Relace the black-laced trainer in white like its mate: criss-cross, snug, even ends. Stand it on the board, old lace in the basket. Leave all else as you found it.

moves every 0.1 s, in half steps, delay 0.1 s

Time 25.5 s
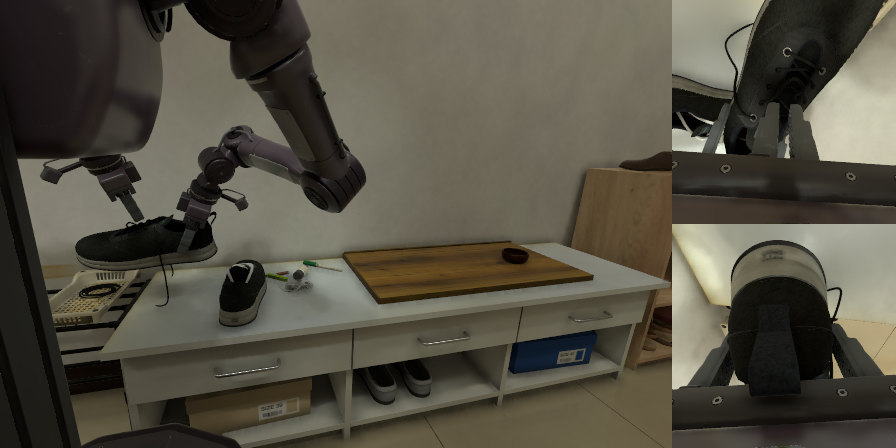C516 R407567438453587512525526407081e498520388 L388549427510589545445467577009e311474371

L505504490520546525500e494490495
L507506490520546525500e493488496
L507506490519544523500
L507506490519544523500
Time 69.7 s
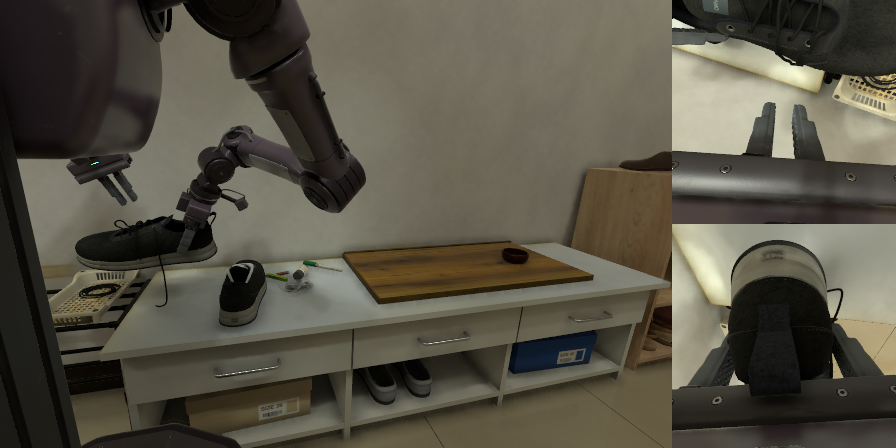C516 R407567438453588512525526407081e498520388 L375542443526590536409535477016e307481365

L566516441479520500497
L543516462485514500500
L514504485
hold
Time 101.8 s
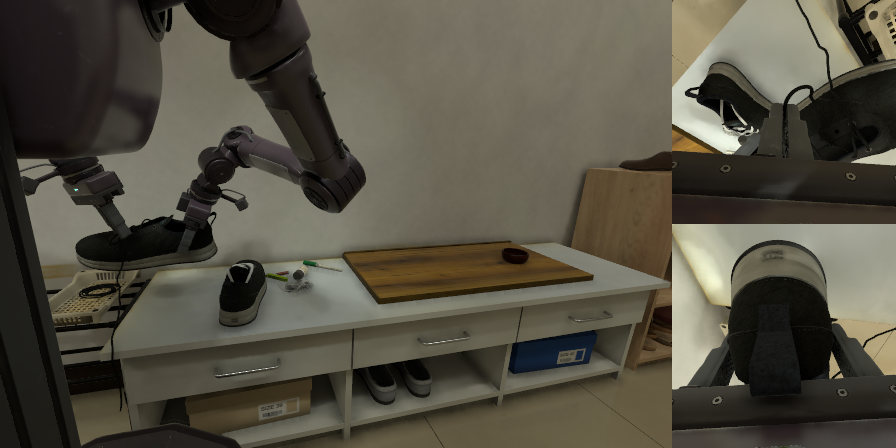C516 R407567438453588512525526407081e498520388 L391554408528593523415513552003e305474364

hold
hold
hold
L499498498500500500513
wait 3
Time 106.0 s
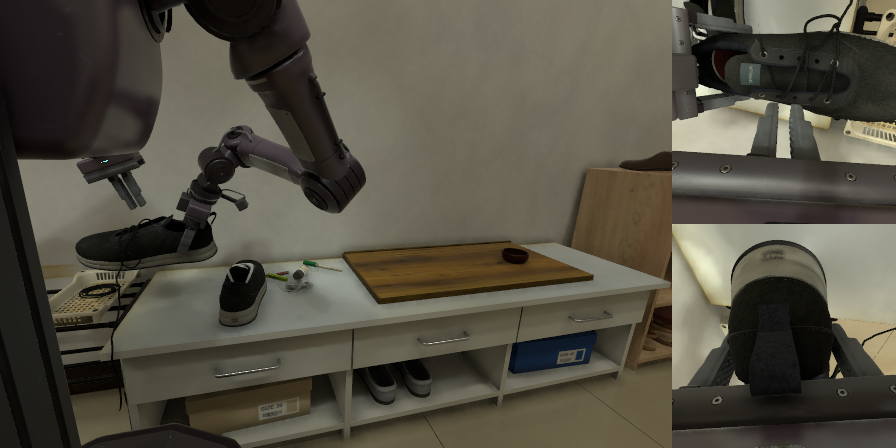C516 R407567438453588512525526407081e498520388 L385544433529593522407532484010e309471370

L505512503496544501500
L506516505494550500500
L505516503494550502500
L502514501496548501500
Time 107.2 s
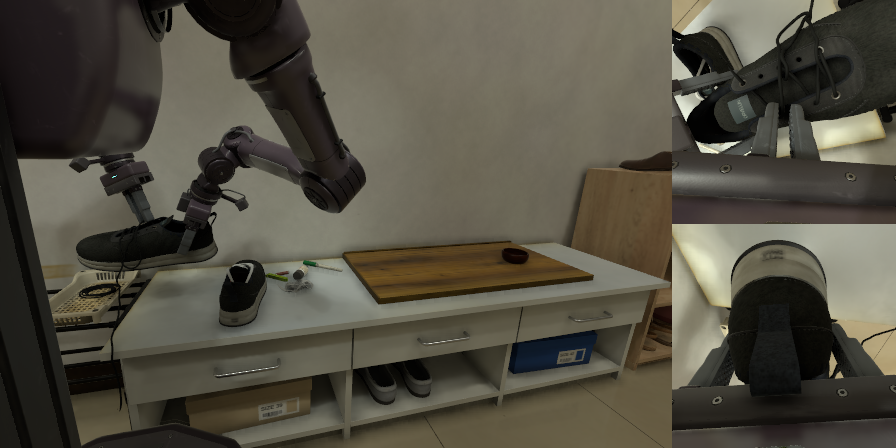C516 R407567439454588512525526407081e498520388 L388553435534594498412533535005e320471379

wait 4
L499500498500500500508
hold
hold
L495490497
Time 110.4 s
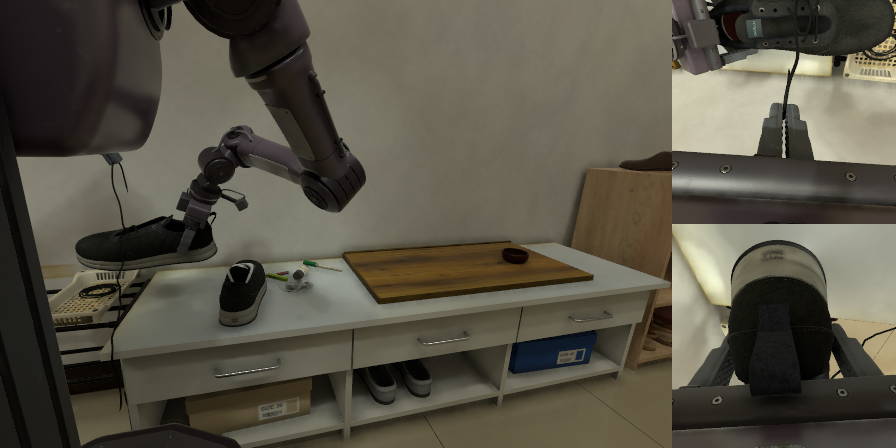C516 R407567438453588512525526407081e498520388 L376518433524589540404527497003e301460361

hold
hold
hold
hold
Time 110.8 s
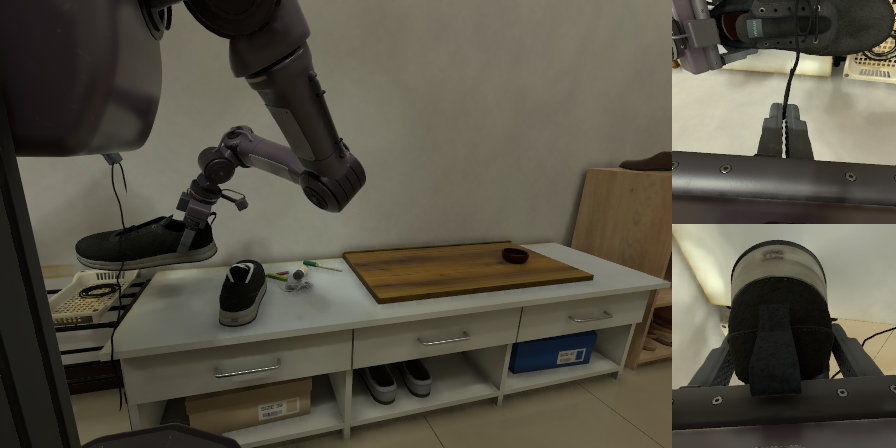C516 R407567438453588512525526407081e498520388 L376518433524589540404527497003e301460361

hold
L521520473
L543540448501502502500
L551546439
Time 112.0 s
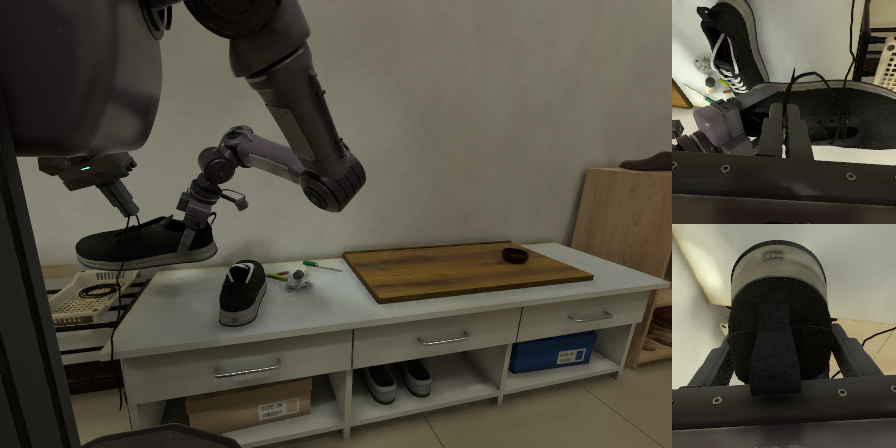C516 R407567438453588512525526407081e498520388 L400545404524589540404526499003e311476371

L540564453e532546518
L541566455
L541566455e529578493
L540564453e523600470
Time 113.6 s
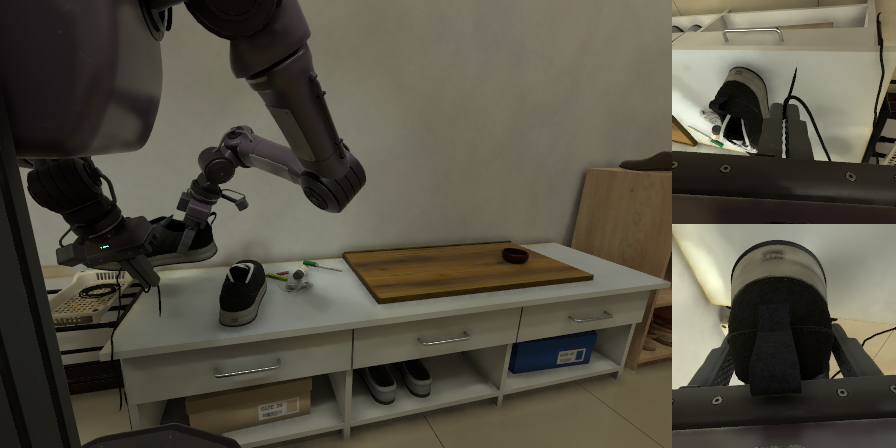C516 R407567438453587512525526407081e498520388 L415570387524588540404526499003e321502367

hold
hold
hold
L495482506e497510490
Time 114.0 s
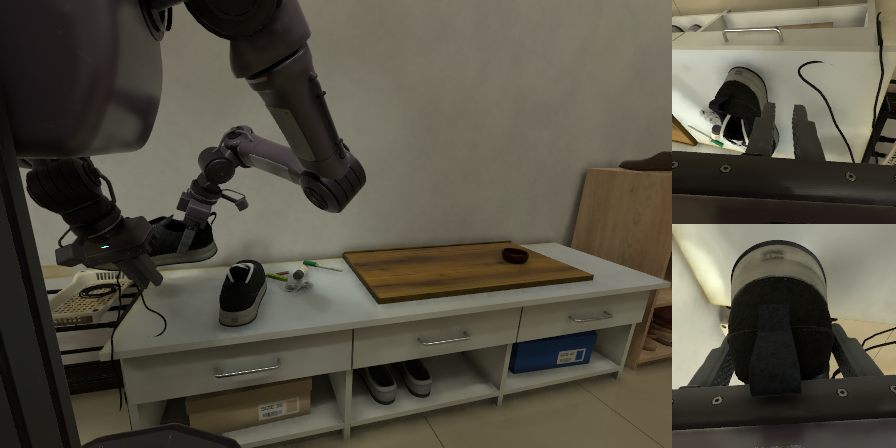C516 R407567438453587512525526407081e498520388 L416570387524589540404526499016e321502367

L486448517e497512488
L479430527e496484509
L475430535498500501500e491458526
L467444545496498499500
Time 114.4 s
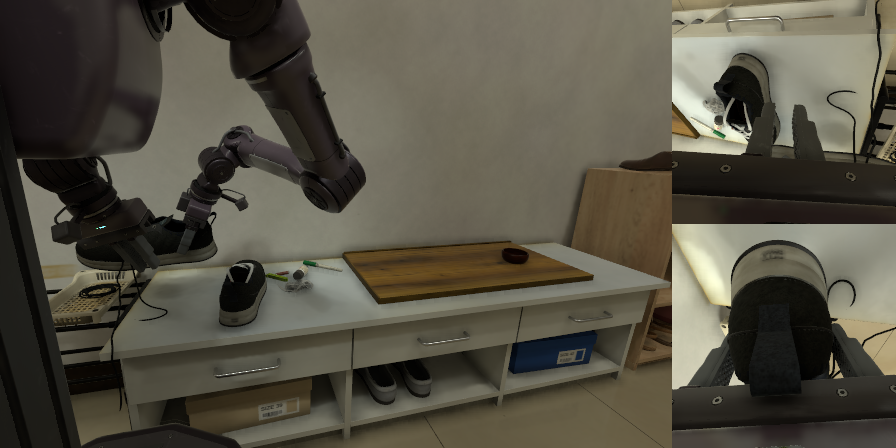C516 R407567438453587512525526407081e498520388 L412559392524589540404527499016e320499368

L461464557493496498500
L457476567491494496497
L456480569488494495496
L453480568488496495500
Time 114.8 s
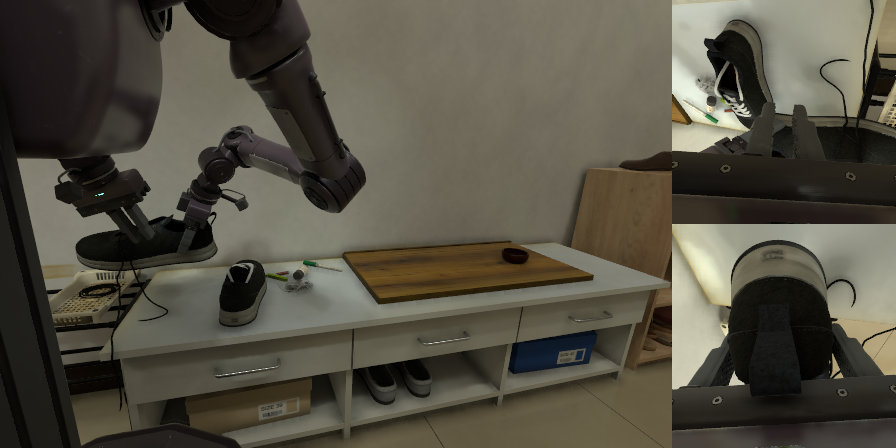C516 R407567438453588512525526407081e498520388 L403552405525591534404529494016e313493366

L455480567490496495500
L455480567491496496500e488472503
L455478567489496497500e489452514
L455478567489494497497e497454518
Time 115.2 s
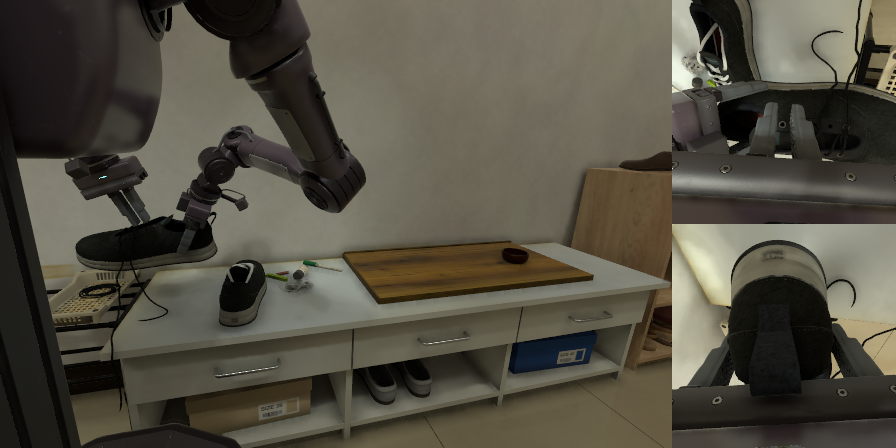C516 R407567438453588512525526407081e498520388 L393547421527592527406531489012e310485367

L456480569491494496500
L467484551493496496500
L483492522
hold
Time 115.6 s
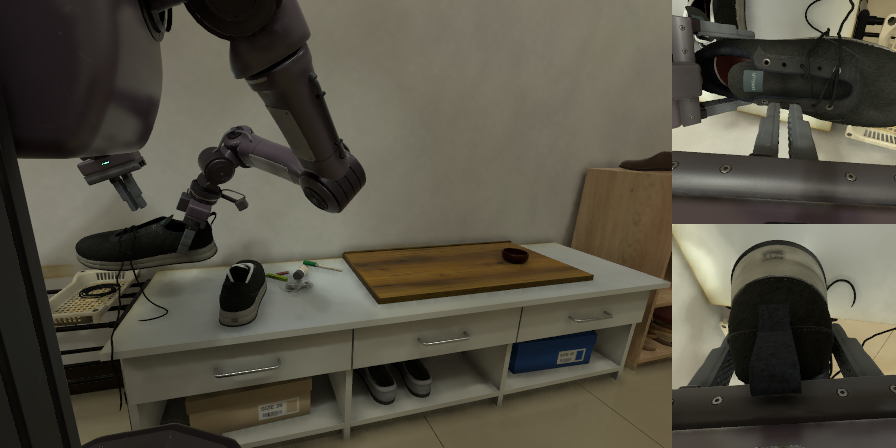C516 R407567439453588512525526407081e498520388 L385544433529593522407533483008e311481369

L501498498
hold
hold
L487514500501522502500
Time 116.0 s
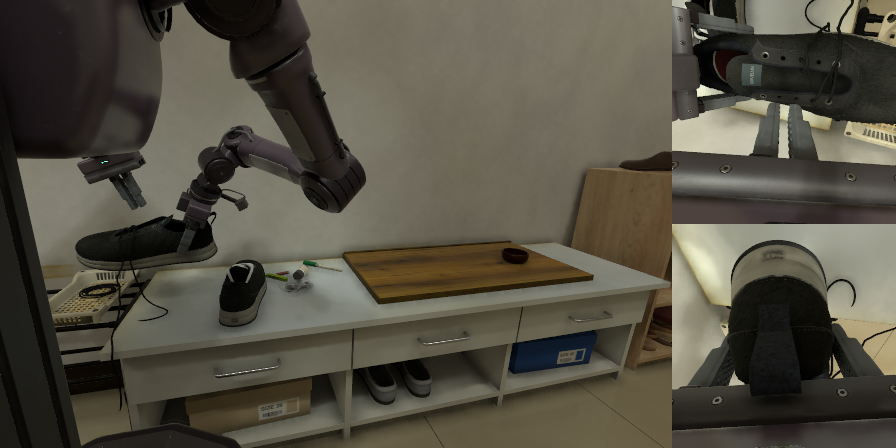C516 R407567438453588512525526407081e498520388 L385544433529593522407533483008e311481369

L477530500502546506500
L473536502502552506500
L478534502501548504500
L488528501501532504500
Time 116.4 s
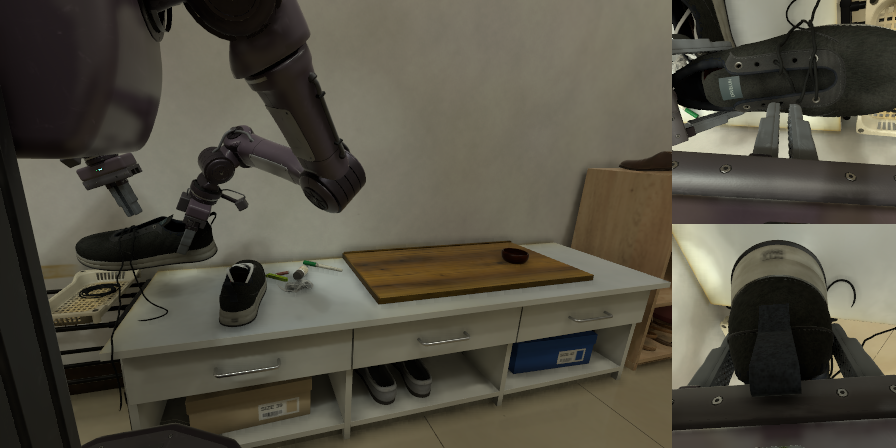C516 R407567438453588512525526407081e498520388 L381550434531594513405530513008e312482370

L498522501
L504518499500502500500
L504516499500500500497
L504510499
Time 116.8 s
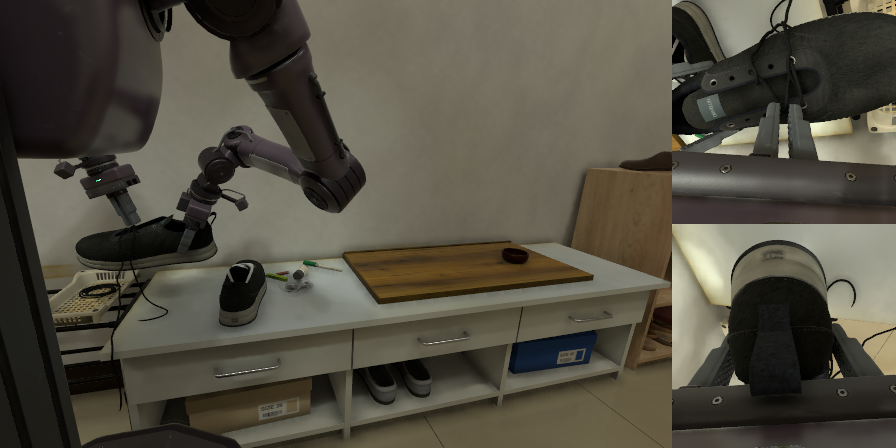C516 R407567438453588512525526407081e498520388 L380555435532594510407529523008e313483370

hold
hold
hold
hold
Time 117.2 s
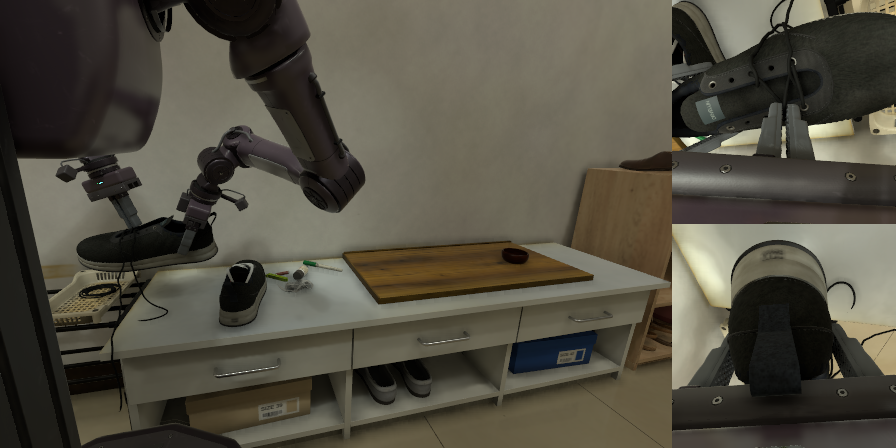C516 R407567439454588512525526407081e498520388 L380556435531594510407529523003e313483371

hold
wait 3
L498492494
L495480489
L489466482502494499500
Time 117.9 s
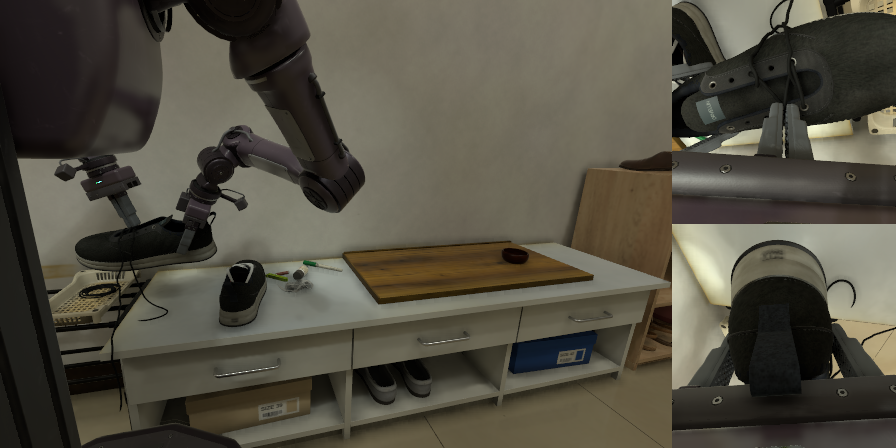C516 R406566438452587512525526407081e498520388 L380554434531594510407529523003e312482370

L483456476502486499500e473480479
L480452475502484499500e467470474
L479450477502484499500e470466475
L479450477501484498500e471470473
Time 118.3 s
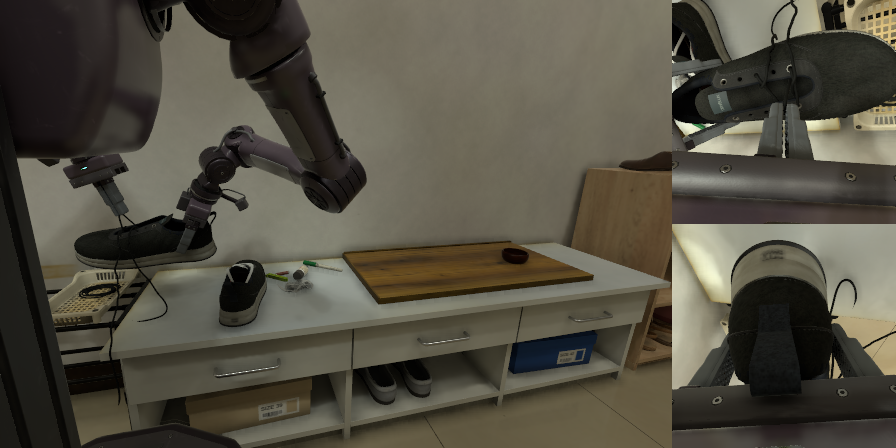C516 R406566438452587512525526407081e499520388 L376545429530594515405529513003e305477364

L480450475501484498500e473468472
L480452475502484499500e476464474
L481452477502486499500e477470471
L481452477502486499500
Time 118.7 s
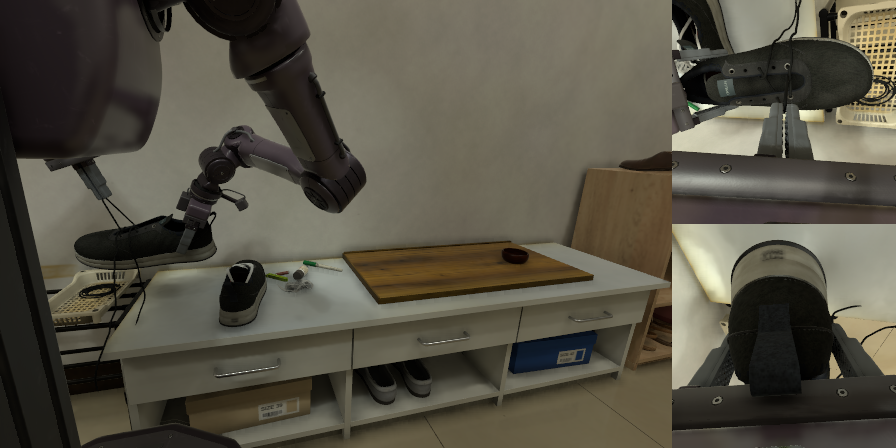C516 R407566438452587512525526407081e499520388 L371535424529593521405530502003e299470357

L481456477502486499500
L489472484502490499500
hold
hold
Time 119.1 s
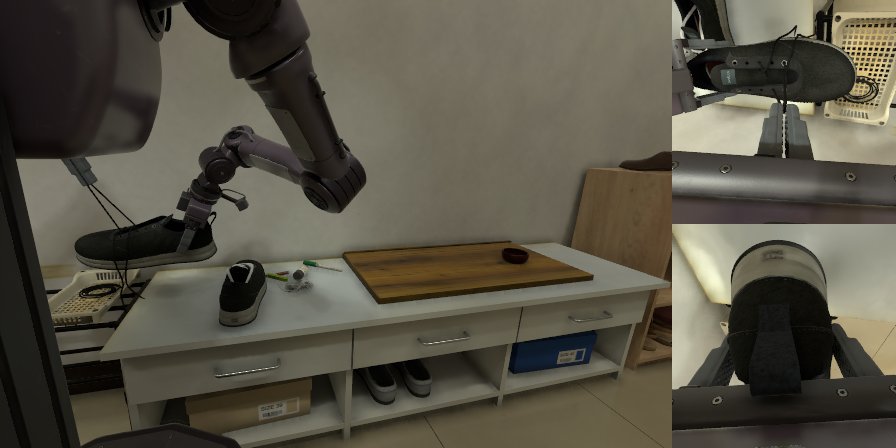C516 R407567438453587512525526407081e499520388 L369529421528593524405530495003e297468353

hold
hold
hold
hold
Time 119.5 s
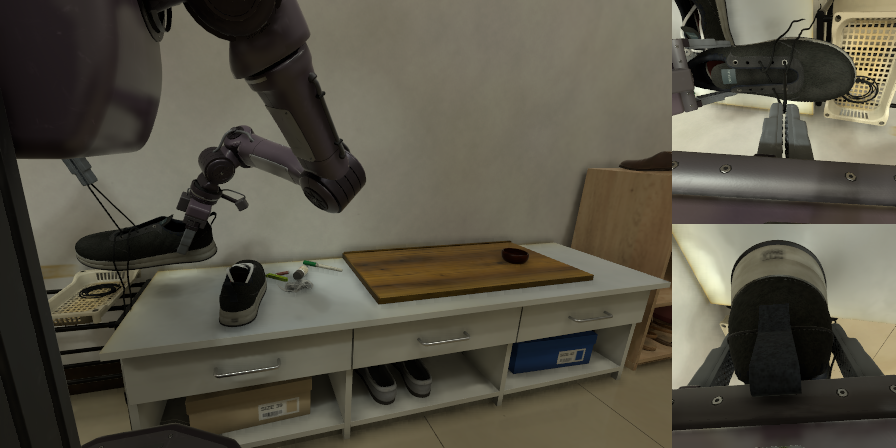C516 R407567438453587512525526407081e499520388 L369529421528593524405530495003e297468353

hold
hold
hold
hold
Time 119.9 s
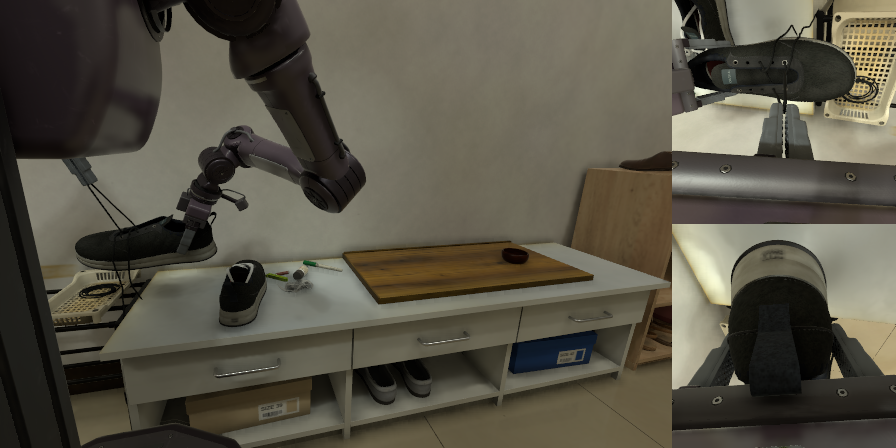C516 R407567438453587512525526407081e499520388 L369529421528593524405530495003e297468353

hold
R524492505e524480510 L489470505512496505500e493474492
R549488511e545468510 L480442510522494510500e488460481
R560486514e547468505 L476430511526492511500e489468478
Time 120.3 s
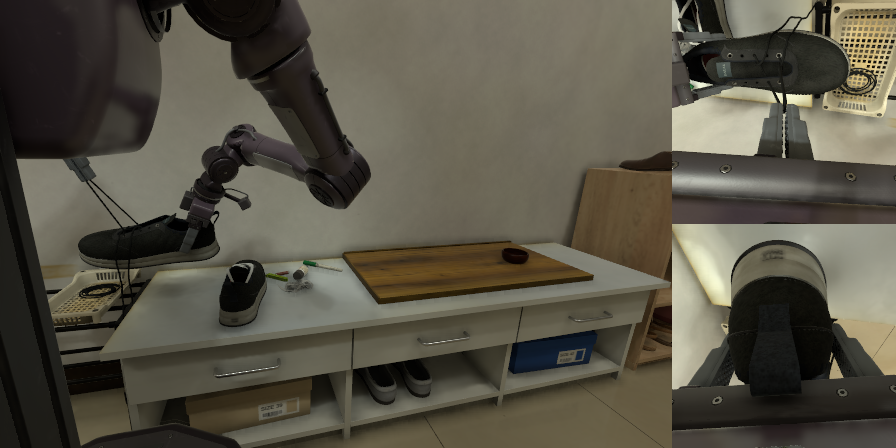C516 R411565440452587512525526407081e504517389 L366523422524592532404527495003e295463351

R560490514e545464505 L477432513526490511500e492476479
R561490516e540466503 L473432514526490511500
R560490514e534474496 L473430514527490513500
R560490514 L472430512527490513500e494466481
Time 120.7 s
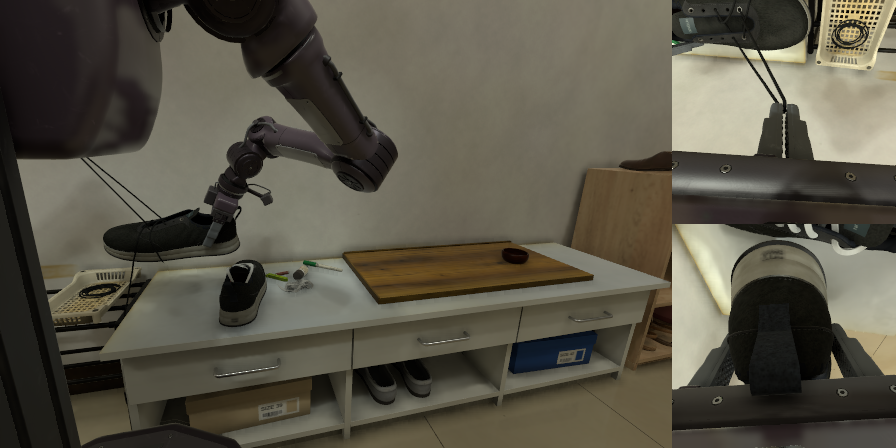C516 R424563443452587512525526407081e514510388 L361508426513585552402520493003e294458347

R558488514 L478436511524492512500e494464481
R558486514 L487458506516496506500
R553490511
R533492507
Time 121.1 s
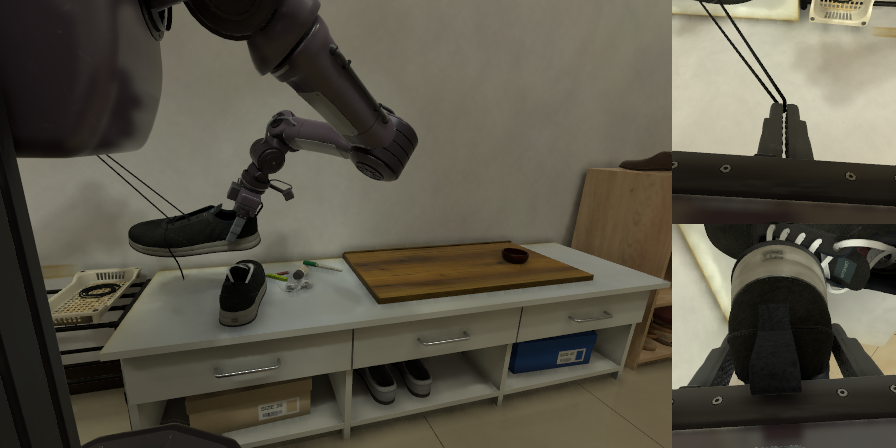C516 R436560446452587512525526407081e520505385 L358500427508578562402516491003e293454344

hold
hold
hold
R500496500
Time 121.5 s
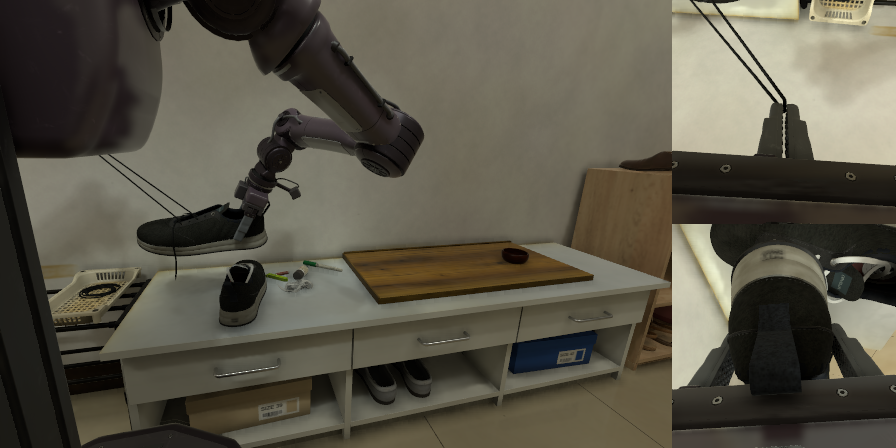C516 R438560446453587512525526407081e521505385 L358500428508578562402516491003e293454344

hold
R502496499 L498496499501498502500
R524496505 L490476503510496505500
R553498511 L480450510519494509500e499484490
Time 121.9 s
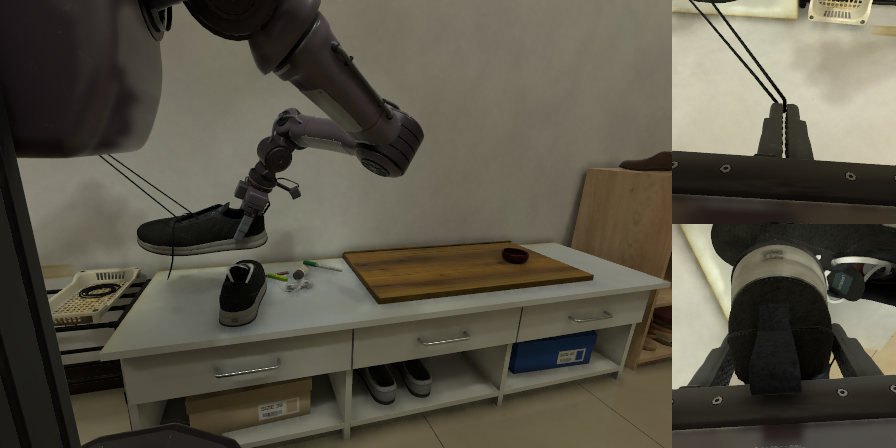C516 R439560447452587512525526407081e522504385 L357498428506577564402515491003e293453344

R571500515 L475434514526492511500e499470482
R574498518 L475430514529490512500e500472485
R576500517 L472430512527490513500
R574500518 L470432513527490513500
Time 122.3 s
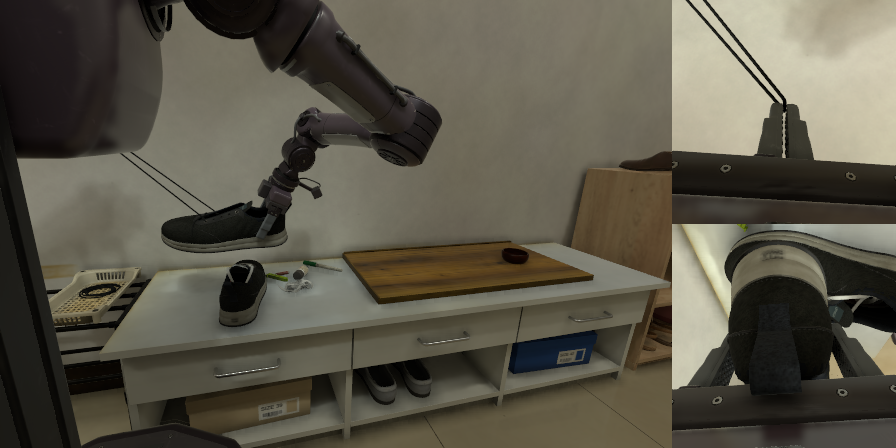C516 R455560451452587512525526407081e528498381 L352484432495563578401509487003e293448341

R572498517 L473432514528490511500
R572496517 L475432514528490511500e504476491
R570496517 L474432512527490513500e506470492
R570496517 L476432511527490513500e503482495
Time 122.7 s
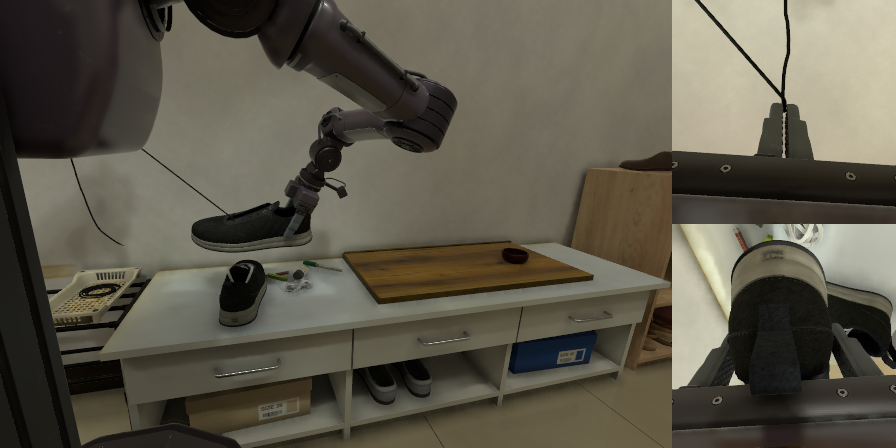C516 R471560455453587512525526407081e532493380 L346469435484544588402503481003e293443338

R568496518 L476434511526492511500e501494498
R565494516e509474504 L476434509526492511500e501496498
R543496510e507476504 L483456505519494507500e502496499
R518496503 L494484500
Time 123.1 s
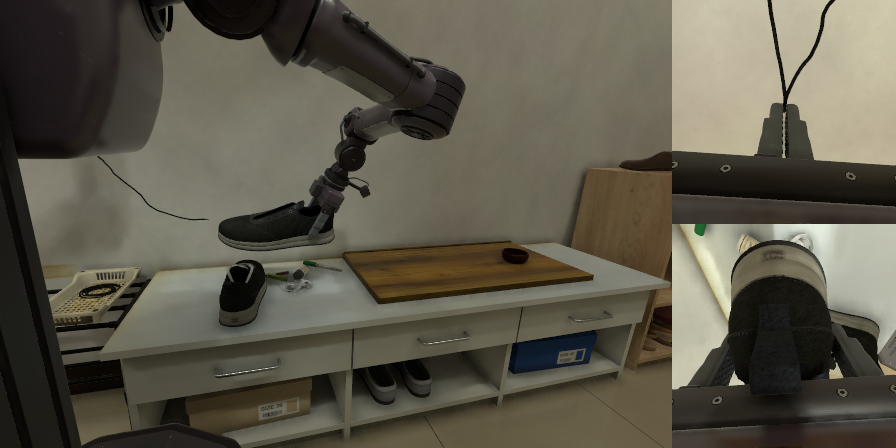C516 R484560459453587512525526407081e534488380 L342456438476527593403500475003e294442337

hold
hold
hold
hold
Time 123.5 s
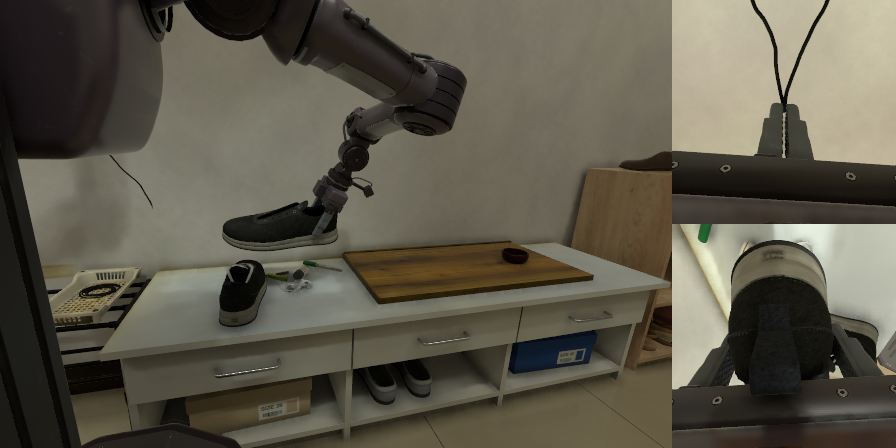C516 R484561459453587512525526407081e534488380 L342456438476526593403500475003e293442337

R497494497
R494494495
R497494497
hold
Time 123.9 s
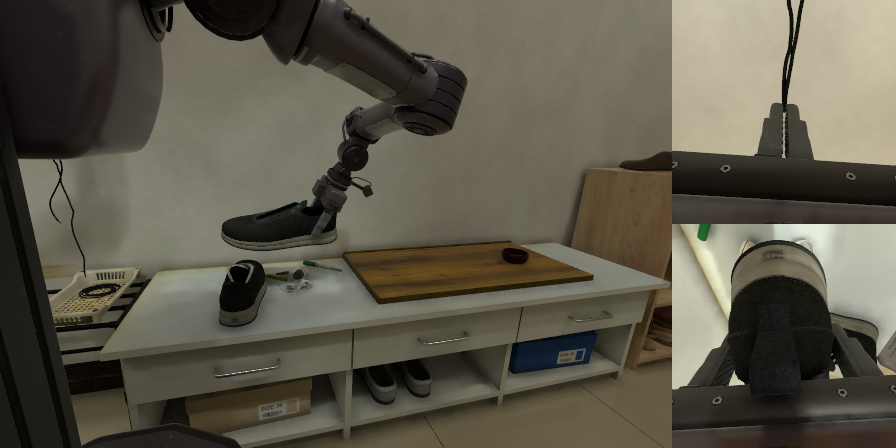C516 R484560459453587512525526407081e535488380 L342456438476526593403500475003e293442337

hold
hold
hold
hold
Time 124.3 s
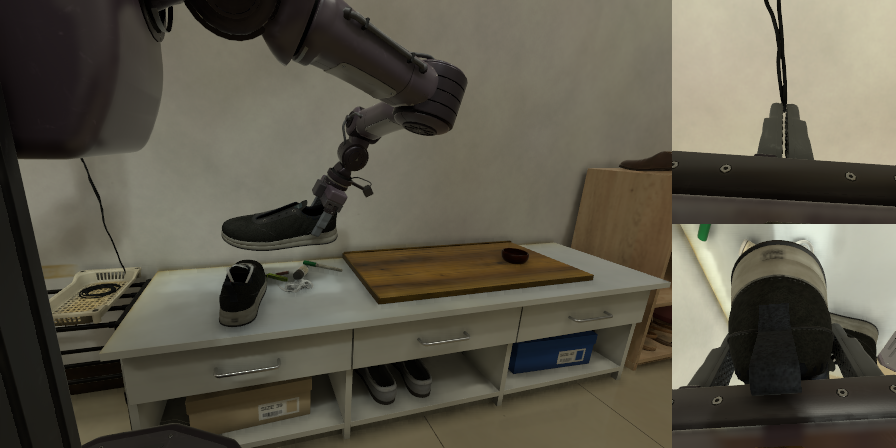C516 R484560459453587512525526407081e535488380 L342456438476526593403500475003e293442337

hold
hold
hold
hold
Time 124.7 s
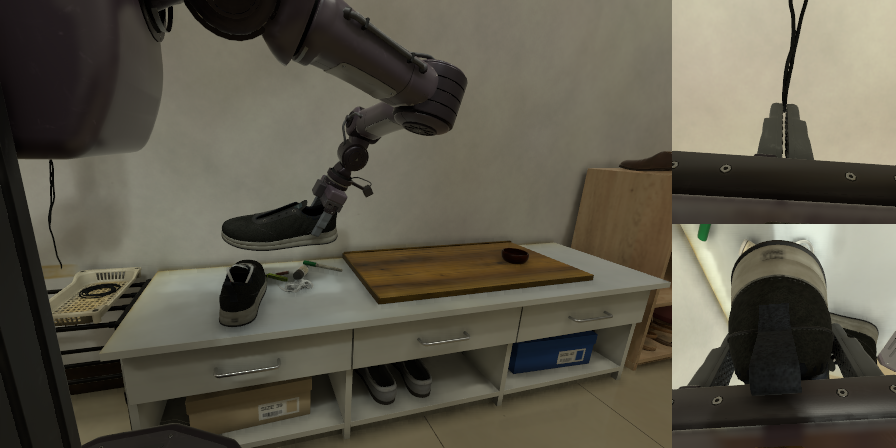C516 R484560459453587512525526407081e535488380 L342456438476526593403500475003e293442337

hold
hold
hold
hold
